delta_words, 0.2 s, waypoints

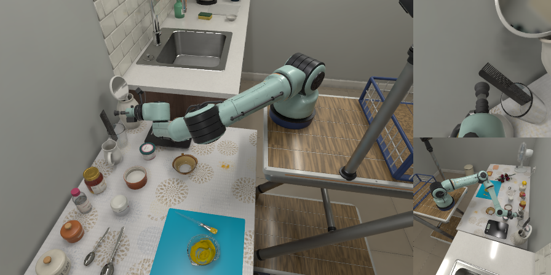R -389 689 852, -99 11 9, 14 59 79, 40. Camera 879, 0 70 71, 100 0 0

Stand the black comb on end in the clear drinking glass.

R right 35 up 24 near 3 tipright 4
